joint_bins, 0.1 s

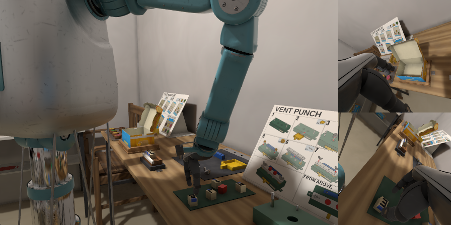R joints -44 80 -33 104 -106 -17 152, 137 -398 60, 0 0 -100, 82 57 0, 24, tips 15 19 125, 15 74 125, 7 44 74. L joints 23 -7 -31 126 -15 -115 22, 404 68 342, 0 0 -100, -100 0 0, 96, tips 15 12 123, 21 -106 124, 4 -106 125. Torso joints 485. Base. Camera -504 -581 370, 92 36 -14, 36 -93 -2

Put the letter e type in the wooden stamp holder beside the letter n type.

132 123 126 124 122 131 130 65 128 128 128 128 128 128 128 128 128 128 128 128 128 128 128 128 255 128 128 128 128 128 128 128 128 128 128 128 128 128
